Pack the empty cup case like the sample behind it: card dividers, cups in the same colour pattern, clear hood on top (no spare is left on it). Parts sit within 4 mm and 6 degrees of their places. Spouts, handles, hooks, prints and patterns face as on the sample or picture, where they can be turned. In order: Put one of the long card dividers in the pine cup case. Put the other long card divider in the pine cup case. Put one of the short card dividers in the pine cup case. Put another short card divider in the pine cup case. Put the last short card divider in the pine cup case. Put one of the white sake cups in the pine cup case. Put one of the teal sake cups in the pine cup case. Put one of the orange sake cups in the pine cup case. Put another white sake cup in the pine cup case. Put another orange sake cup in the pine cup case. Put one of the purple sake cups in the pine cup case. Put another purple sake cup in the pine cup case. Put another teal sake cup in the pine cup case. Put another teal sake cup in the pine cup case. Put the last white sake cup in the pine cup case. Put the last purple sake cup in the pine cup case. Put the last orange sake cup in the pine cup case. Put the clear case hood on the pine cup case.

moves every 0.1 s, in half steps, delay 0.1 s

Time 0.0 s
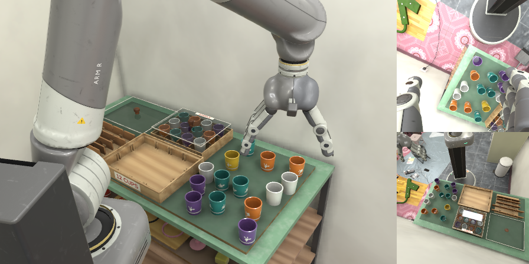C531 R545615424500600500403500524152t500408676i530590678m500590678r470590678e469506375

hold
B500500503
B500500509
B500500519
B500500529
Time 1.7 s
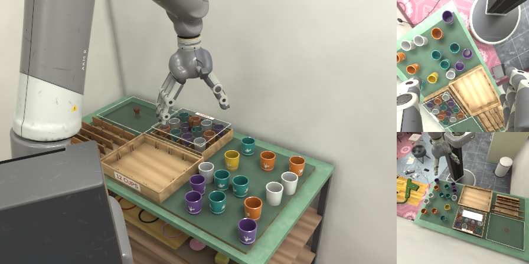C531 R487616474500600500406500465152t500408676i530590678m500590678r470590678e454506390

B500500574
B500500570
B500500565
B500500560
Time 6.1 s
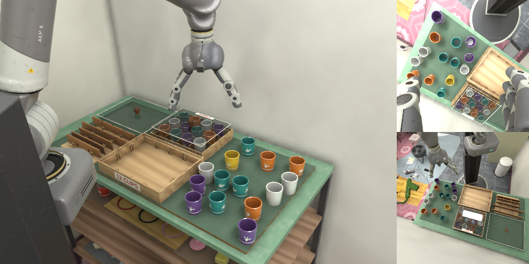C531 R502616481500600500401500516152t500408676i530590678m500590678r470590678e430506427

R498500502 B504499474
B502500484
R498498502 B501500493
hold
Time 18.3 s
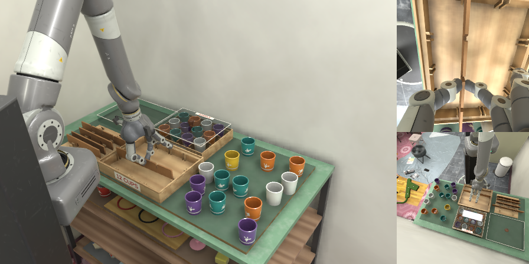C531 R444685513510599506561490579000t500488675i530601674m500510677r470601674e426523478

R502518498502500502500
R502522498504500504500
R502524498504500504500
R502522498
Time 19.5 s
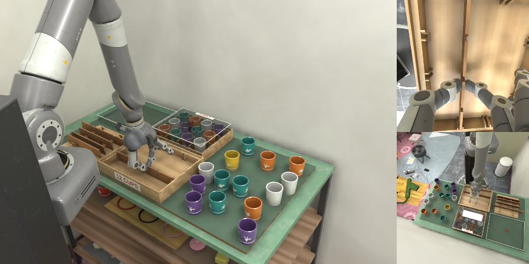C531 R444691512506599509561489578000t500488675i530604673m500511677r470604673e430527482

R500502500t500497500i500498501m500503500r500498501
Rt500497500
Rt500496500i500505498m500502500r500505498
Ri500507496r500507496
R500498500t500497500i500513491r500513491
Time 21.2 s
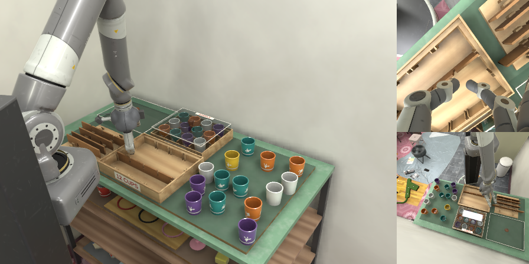C531 R428682532497599512475488596011t500482676i530622659m500516678r470622660e441527476

R447500566502410502500
R447500566502412502500
R447500566502414502500
R445500566502414502500
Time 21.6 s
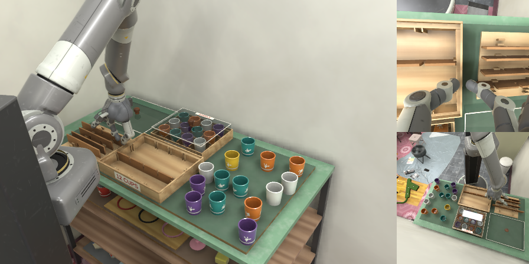C531 R414682548489599506415487551011t500482676i530625657m500516678r470624657e452543484

R447500564502414502500
R447502564502416502500
R447502562500418502500e490572551
R447500562500420502500e478570552
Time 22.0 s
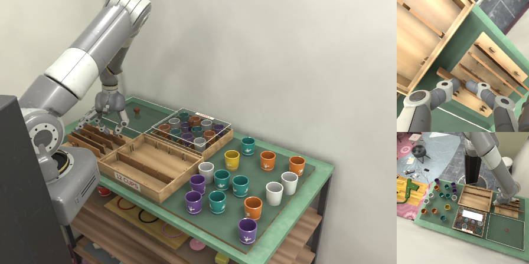C531 R402682563485599498402485488011t500482676i530625657m500516678r470625657e451558496

R451500560500422502500
R449502560502422502500
R452506554502430502500
R467510536500452500500
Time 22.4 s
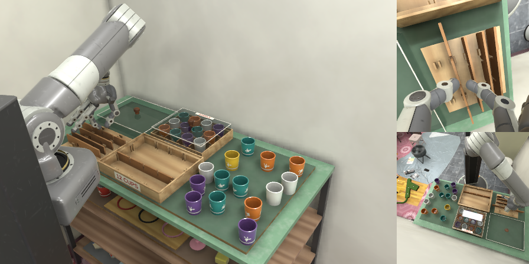C531 R392682574487599490422483439011t500482676i530625657m500516678r470625657e443568505

R485508519500474498500
R495502508502490500500
R500500502502498500500
hold
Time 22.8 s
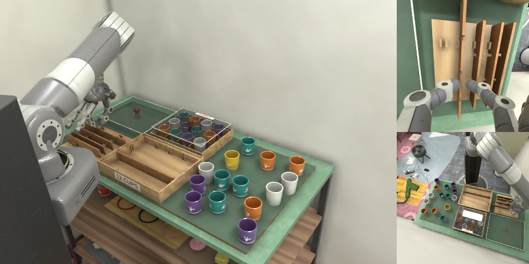C531 R388684580490599487439483422011t500482676i530625657m500516678r470625657e435573510

hold
R500512500
R502522500
R500524500
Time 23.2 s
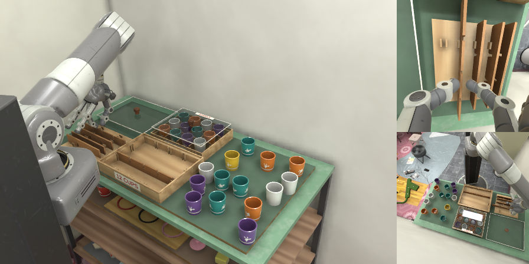C531 R388685580490599487439484422011t500482676i530625657m500516678r470625657e435573510

R500520500
R500518500
R500516500
hold
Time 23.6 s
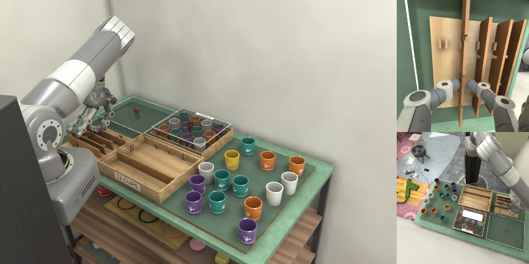C531 R388690580490599487439483422011t500482676i530625657m500516678r470625657e435577511

R500502500
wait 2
Rt500504500m500496500
hold
Rt500504500
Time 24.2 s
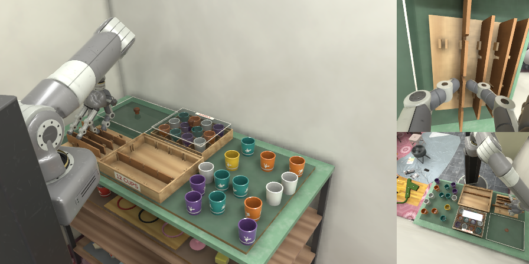C531 R388691580490599487439484422008t500483676i530625657m500515678r470625657e435577511

Rt500504500m500496500
Rt500504500m500496500
Rt500501500m500499500
Rt500507497i500497503m500488495r500497503
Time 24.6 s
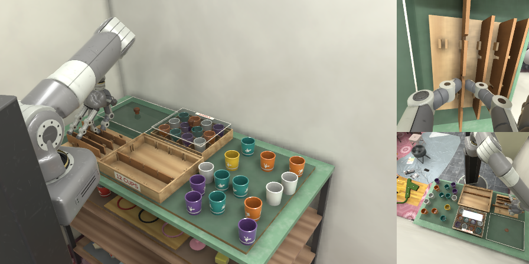C531 R388691580490599487439484422002t500486676i530625657m500512678r470625657e435577511

Rt500515493i500493506m500476488r500493506
Rt500520489i500493506m500469482r500493506
Ri500492506m500471483r500492506
R500492500t500520490i500492506m500470483r500492506
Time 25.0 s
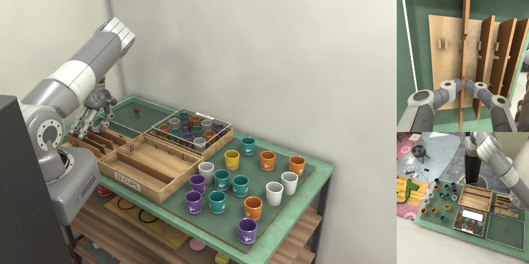C531 R388691580490599487439484422000t500488675i530617663m500510677r470617663e435577511

R500480500i500492506r500492506
R504458496i500492505r500492505e511478491
R509434493i500492505r500492505e517462481
R528432480i500493504r500493504
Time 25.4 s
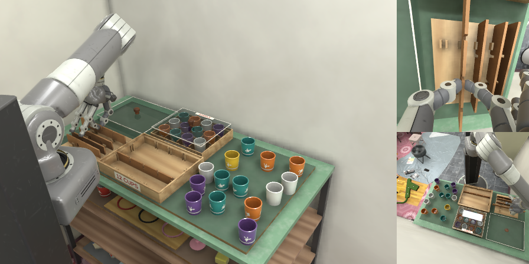C531 R389682579490599487439484422000t500488675i530607670m500510677r470607670e437571509

R553454458i500492504r500492504
R575478441500500500500
R587492434i500494503r500494503
R590498431500500498500i500494503r500494503
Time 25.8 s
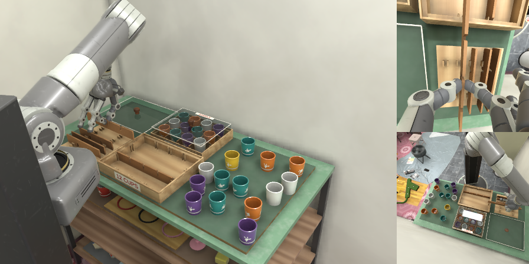C531 R404675568490599488439485422000t500488675i530600674m500510677r470600674e449560498

R590500429500500498500e565468435
R592500429
R594500429500500500500
R592500429500500498500
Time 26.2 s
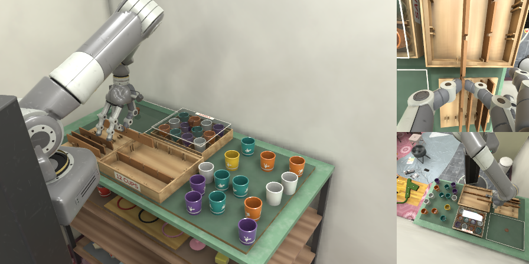C531 R424676552491599489439486422000t500488675i530595676m500510677r470595676e463553483

R590500429500500498500
R588508430e541484433
R585518434500500498500e541496439
R568524449
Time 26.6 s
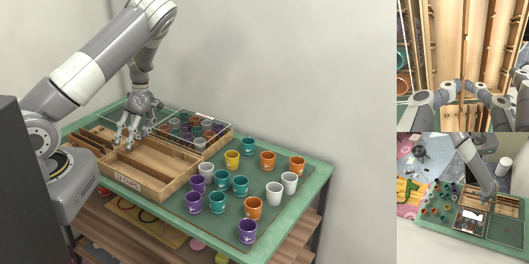C531 R444677536492599490439488422000t500488675i530595676m500510677r470595676e472549467

R541522467
R519514485
R506506496
hold
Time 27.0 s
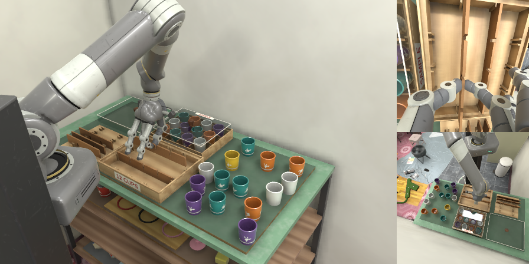C531 R450681531492599490439488422000t500488675i530595676m500510677r470595676e474549464

hold
R500502498502500502500
R500506498506500506500
R500510498
R500512500
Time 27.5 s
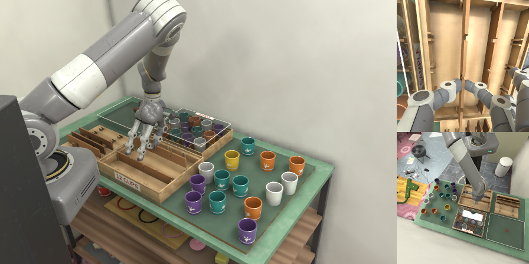C531 R450682531490599492439488421000t500488675i530595676m500510677r470595676e476550463

R500512500
R502512498
R502514498
R500516500
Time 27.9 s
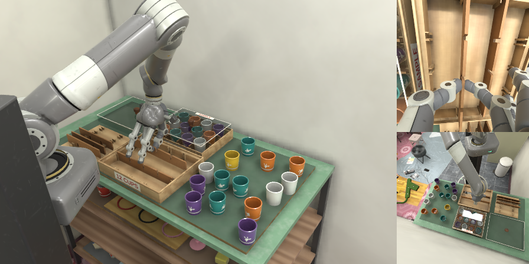C531 R450685531490599493439488421000t500488675i530595676m500510677r470595676e477553463

R498518500498500498500
R498522502496500496500
R498524502
R498522502498500498500
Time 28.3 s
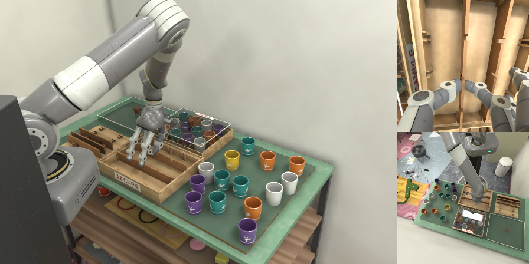C531 R450689531491599491439488422000t500488675i530595676m500510677r470595676e476554466

R500512500
hold
hold
Rt500515493m500476488
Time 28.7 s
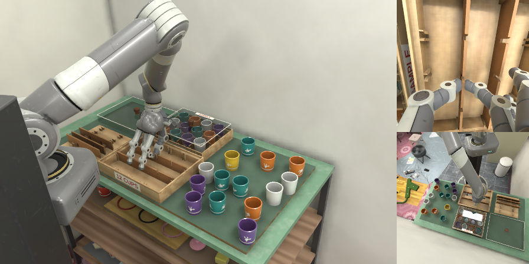C531 R450691531492599490439488422001t500487675i530595676m500511678r470595676e476556468

Rt500505498m500492497
Rt500499500m500501500
R500502500t500498500m500502500
Rt500497500m500503500
Rt500497500
hold
Ri500505497m500501500r500505497
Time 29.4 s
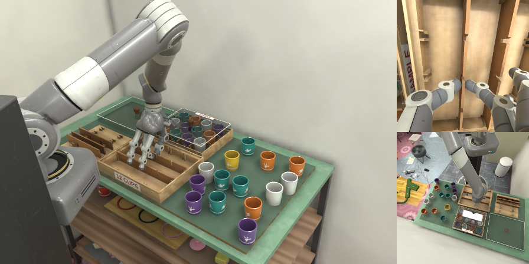C531 R450692531492599490439488422006t500484675i530595676m500514678r470595676e476556468

R500498500t500498500i500517491m500502500r500517491
R500486500i500517491r500517491
R498474502t500498501i500516490r500516490
R485460509i500512491r500512491
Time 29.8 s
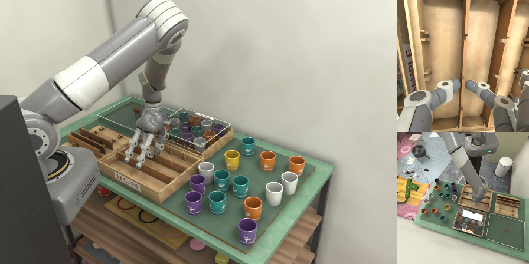C531 R450689531492599490439488422010t500482675i530612667m500516678r470612667e475554467

R469454518i500510492r500510492
R437470537498500500500i500509493m500501500r500509493e476494530
R410490553e468514558
R395500564498500502500r500503497e458520573
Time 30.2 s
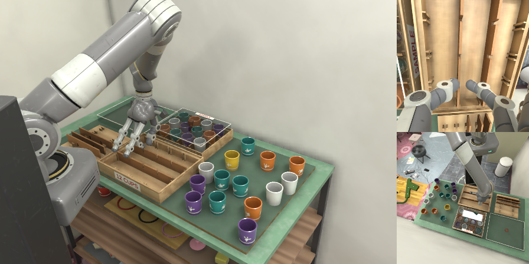C531 R439682537492599490439487422011t500481676i530623658m500516678r470623659e472551470

R393500564i500501499e452522575
R391500562i500502498r500503497e448526572
R391500564498500502500
R391500564
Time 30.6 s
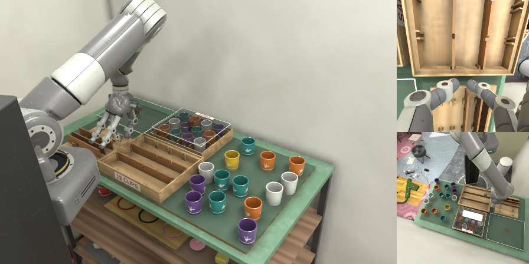C531 R412682554491599488439485422012t500481676i530623659m500517678r470622659e458558491

R393500564
R397502560500500502500i500503497
R408504555e442538550
R437508539
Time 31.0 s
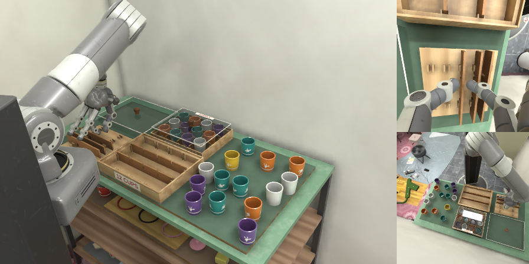C531 R392683566490599486439483422012t500481676i530623659m500517678r470622659e446563501

R466510520
R487504507
hold
R500500500
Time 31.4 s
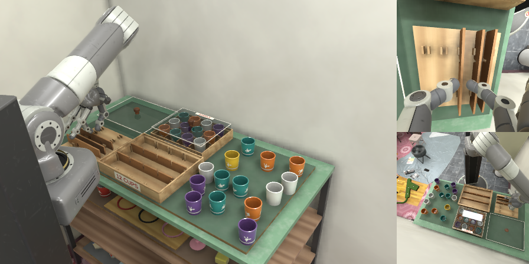C531 R385684570490599487439483422012t500481676i530622659m500517678r470623659e439568507

hold
R500502500
R500516500
R500530500
R500532500
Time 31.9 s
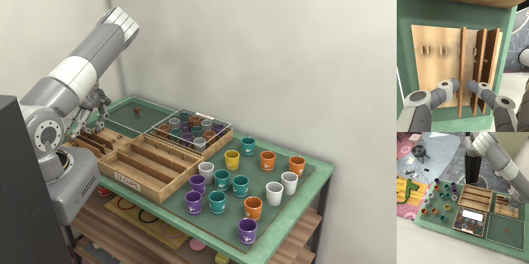C531 R385688570490599487439484422012t500481676i530622659m500517678r470623659e439570508

R502526500
R502514500
hold
hold
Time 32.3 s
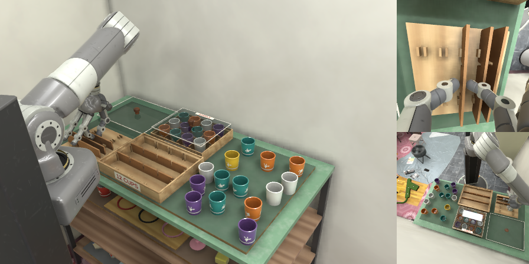C531 R385691570490599487439484422012t500481676i530622659m500517678r470623659e439572508

Rt500505500i500502498m500497501r500502498
Rm500496501
Rt500505500m500495500
Rt500505500m500494500
Rt500505500m500494500
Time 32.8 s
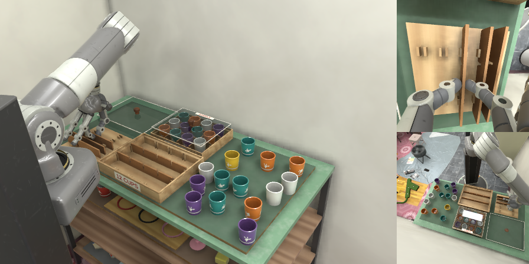C531 R385691570490599487439484422004t500486676i530621660m500513678r470622660e439572508

Rt500504498m500493497
Rt500511494i500499500m500481490r500499500
Rt500519490i500496503m500471483r500496503
R500498498t500521489i500493505m500469482r500493505
R500486498i500494504m500469482r500494504
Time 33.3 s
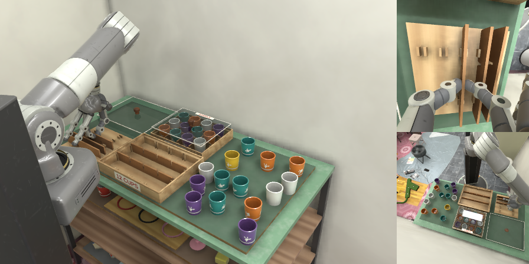C531 R385691570490599487439484422000t500488675i530615665m500510678r470615665e439572508

R500470500i500496503r500496503
R500448500
R504436496500504500500i500501499r500501499
R523450482500520500500e528462472
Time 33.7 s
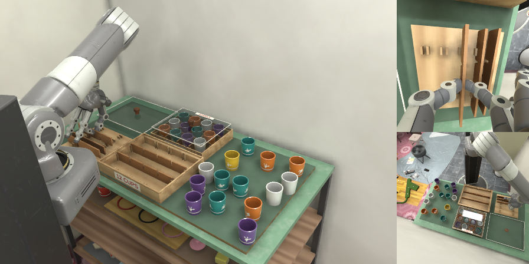C531 R385685570490599487439484422000t500488675i530608671m500510678r470608671e439568507

R545476465500540500500e549466460
R570492449500562500500e563458443
R587498434500578498500e566448429
R594500427500586498500e560444420
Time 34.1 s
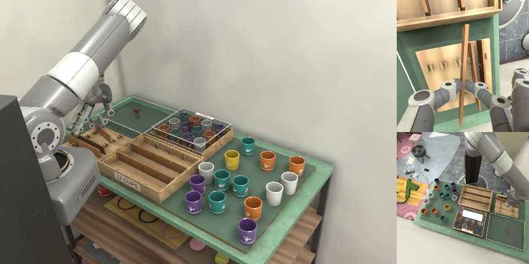C531 R397678561487599493415485450000t500488675i530603673m500510678r470603673e452555493

R594500427500586498500e548442419
R592500427498586498500
R592500427498586498500
R588506430498582498500
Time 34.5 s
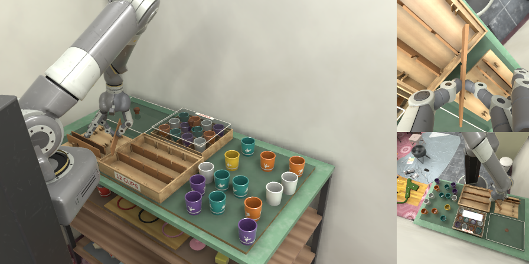C531 R418678545487599502402487514000t500488675i530603673m500510678r470603673e460541475

R581512438498574498500
R555516458498552500500
R530514476498530500500
R513510489
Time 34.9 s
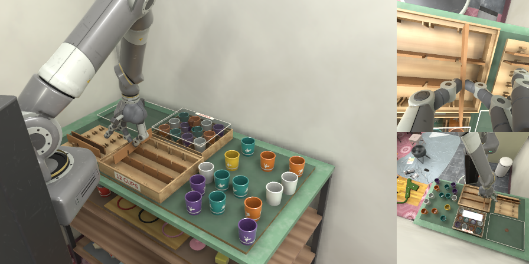C531 R432680534489599507418487556000t500488675i530603673m500510678r470603673e460536468

hold
hold
R500500502500500500500
hold
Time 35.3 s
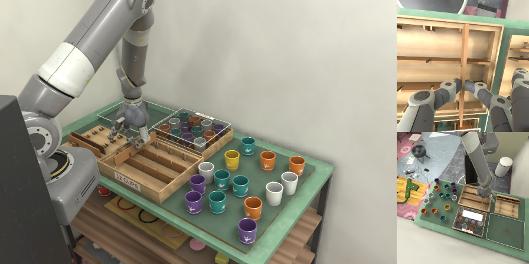C531 R433681533490599507421488561000t500488675i530603673m500510678r470603673e460536468

R502504500496502504500
R500506500492500505500
R500510502494500506500
R500512502
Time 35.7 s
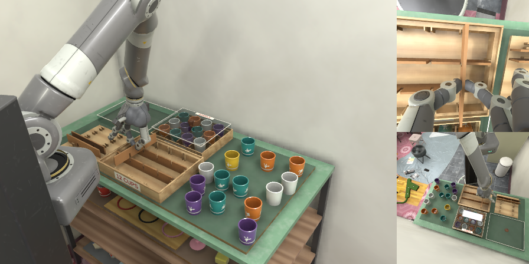C531 R434682533487599504422488561000t500488675i530603673m500510678r470603673e462538469

R500512500
R502512502
R502516502
R500518500
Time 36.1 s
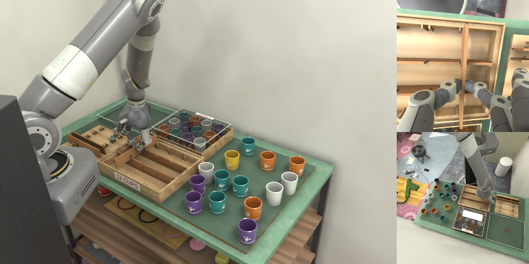C531 R434685533487599503422487562000t500488675i530603673m500510677r470603673e463540470

R500524498502500496500
R500528498504500494500
R500528500506500496500e493506515
R496526498504500498500e495508514
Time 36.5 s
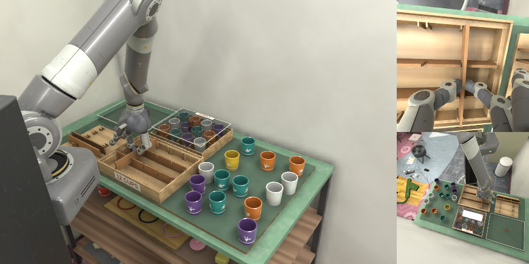C531 R434689533489599506422488561000t500488675i530603673m500510677r470603673e462541473

R498514498502500498500e493504510
R500504500e496500504
Re498498502
hold
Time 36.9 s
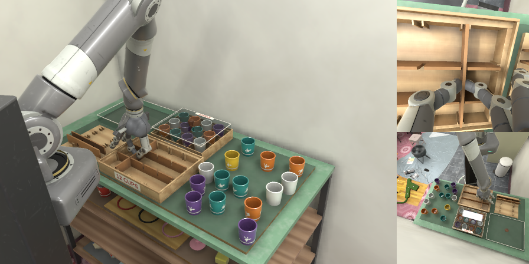C531 R433692533490599507422488561000t500489675i530603673m500510677r470603673e461542475

Rt500515493i500504498m500476488r500504498
Rt500505498i500501499m500491497r500501499
Rt500499500i500499500m500501500r500499500
Rt500498500i500499501m500502500r500499501
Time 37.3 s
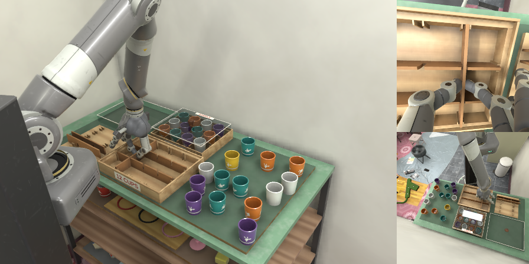C531 R433691532490599507422488561001t500487675i530603673m500512678r470603673e461542475

Rt500497500i500496502m500503500r500496502
Rt500497500
Rt500496500i500501500m500503500r500501500
Ri500506497m500502500r500506497
